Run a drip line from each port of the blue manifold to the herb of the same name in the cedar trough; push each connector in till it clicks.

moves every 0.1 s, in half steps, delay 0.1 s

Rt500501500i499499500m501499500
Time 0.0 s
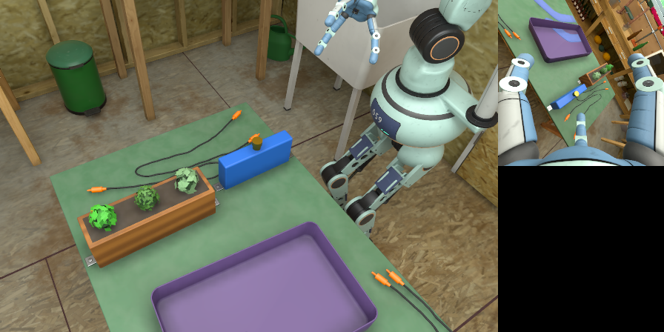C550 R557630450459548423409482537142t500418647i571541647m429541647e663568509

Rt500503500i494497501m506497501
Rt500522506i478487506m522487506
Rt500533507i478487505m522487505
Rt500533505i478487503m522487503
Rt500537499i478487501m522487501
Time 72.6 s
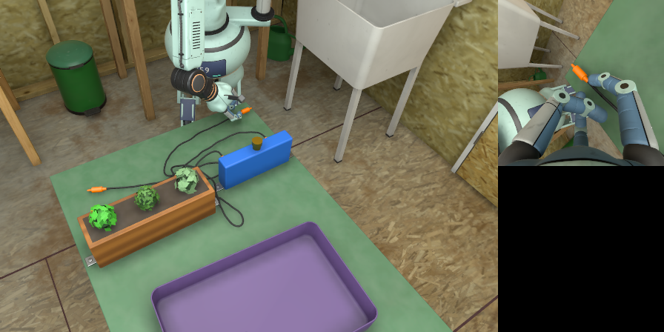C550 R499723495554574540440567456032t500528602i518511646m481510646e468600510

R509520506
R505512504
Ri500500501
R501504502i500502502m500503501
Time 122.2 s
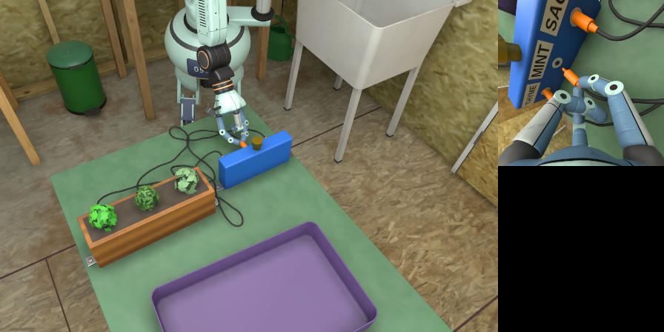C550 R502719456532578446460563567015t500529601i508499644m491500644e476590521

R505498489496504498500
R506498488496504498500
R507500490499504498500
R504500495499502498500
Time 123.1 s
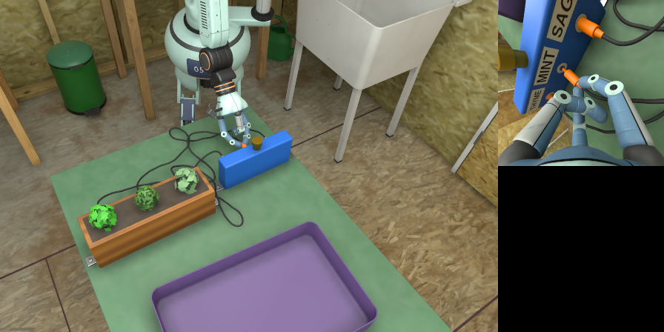C550 R503719453532576443463565566015t500529601i508499644m491500644e477591520

R506500495
R507500493
R506498488501502502500
R508496484
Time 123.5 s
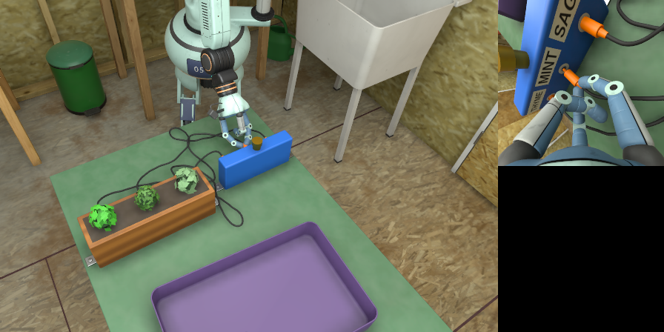C550 R504719452532576443463565567015t500528602i508500644m491501644e478591520

R510494483500500500500
R512496482
R514494478
R514494478
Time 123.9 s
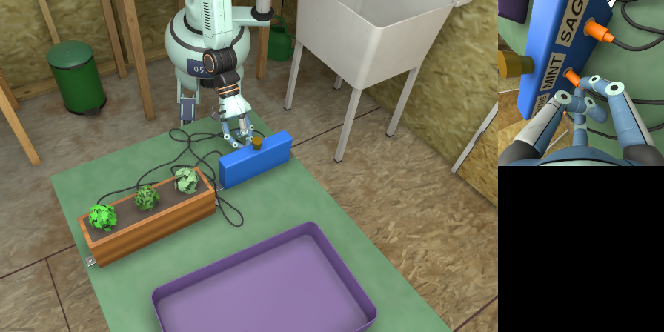C550 R505719450531577444463564567015t500529601i508502644m491503645e479591520

R515492477t500500501
R516492474i483493489m516492490
R515496477i483492490m515491490
hold
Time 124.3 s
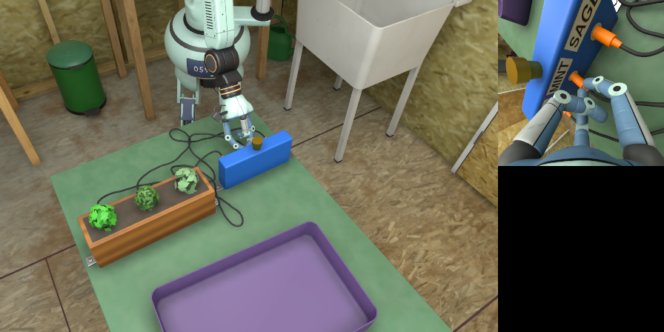C550 R507717448530577444463563568020t500529602i509508645m491509645e479591520

Rt500500499
Rm515488490
hold
R507504490
R502510496
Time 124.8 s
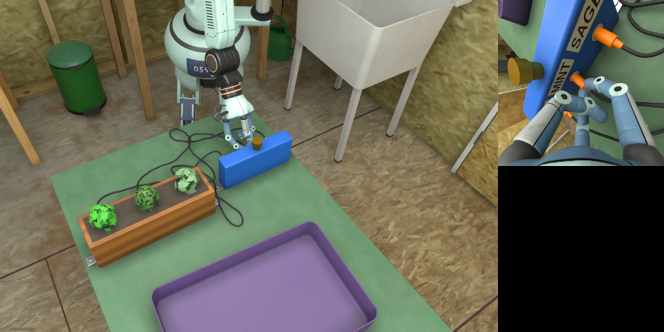C550 R507717448530578445463563568021t500529601i509509646m491510645e479591520

R500512503
R496510508
R494508512
R493506515
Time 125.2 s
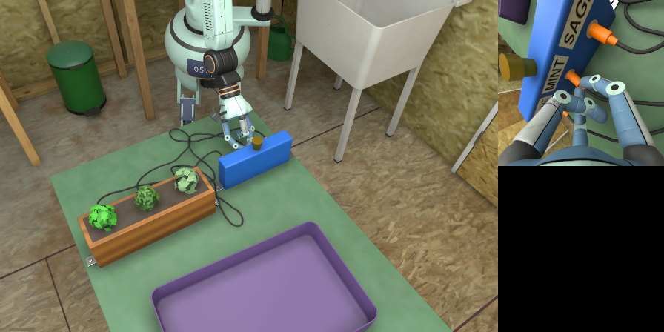C550 R506719449531577444463564567015t500529601i509500644m491502644e479591519

R494504512t500500501i484500492m515498492
Rt500499500i485502493m513501494
Rt500499499
hold
Ri505504501m494504501
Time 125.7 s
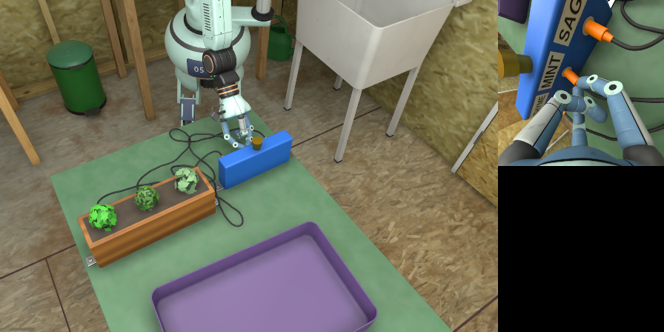C550 R505719450531576443463565567013t500528601i508498643m492499643e478591519

Ri509505499m491505499
Rt500501501
Rt500501502i509505499m490505499
Ri508507503m493506503
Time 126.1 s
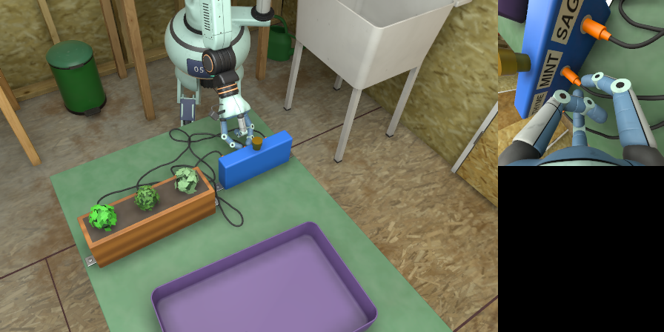C550 R505719451531576443463564567023t500528601i515502642m485503642e478591520

Ri504507504m497506504
Ri501505504m500504504
Rt500500499i498503502m502502502
Rt500500498
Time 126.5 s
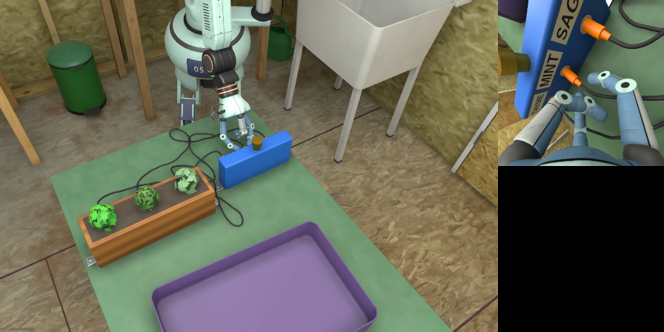C550 R505719451531576444463564567032t500529602i519510646m481510646e478591520

hold
hold
R496488505t500500501
R493474510
R488458514
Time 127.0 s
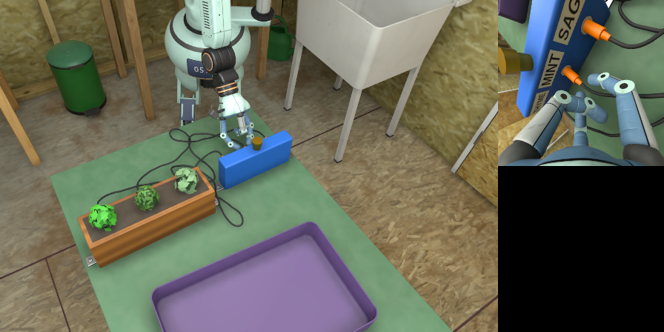C550 R504718452531576444463564567031t500529601i518510646m482510646e478591520

R484444519t500500501
R482436523
R482436523
R482440520
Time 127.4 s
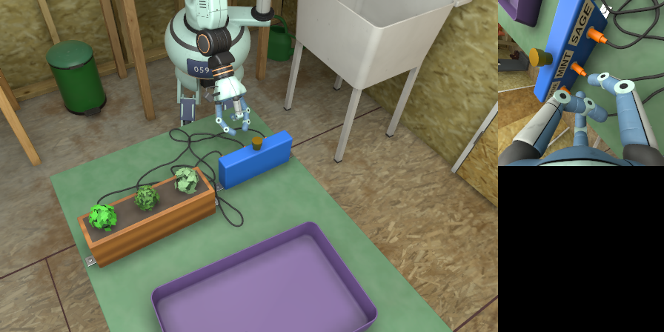C550 R501705456531576443463565567031t500529602i518510646m482510646e475582531

R484448516
R489464513
R495478506
R500490503
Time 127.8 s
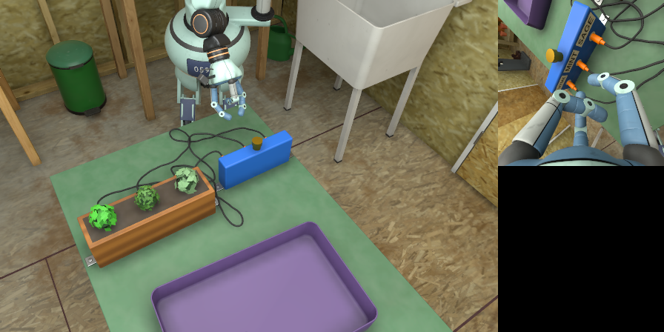C550 R498695459531576443463565567031t500529603i518510646m482510646e472575542

hold
hold
hold
hold
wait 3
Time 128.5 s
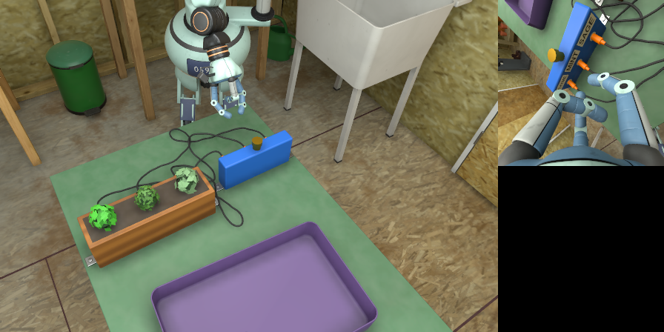C550 R498694460531576443463564567031t500529603i518510646m482510646e472575544

hold
hold
hold
hold
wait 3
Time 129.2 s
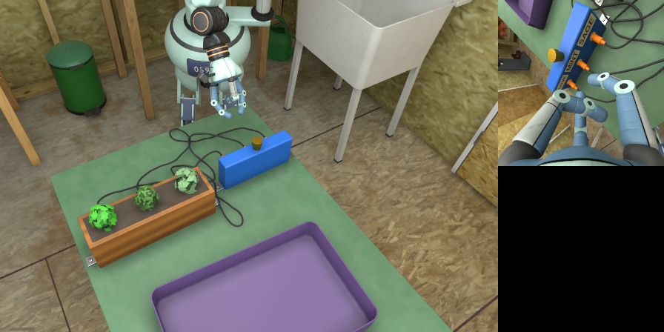C550 R498695460531576443463564567031t500529603i518510646m482510646e472575544

hold
hold
hold
hold
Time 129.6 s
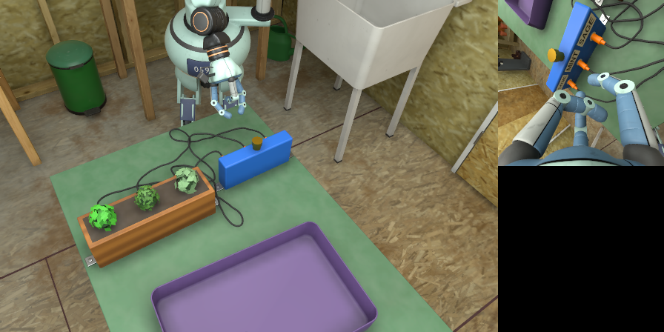C550 R498695460531576443463564567031t500529603i518510646m482510646e472575544

done
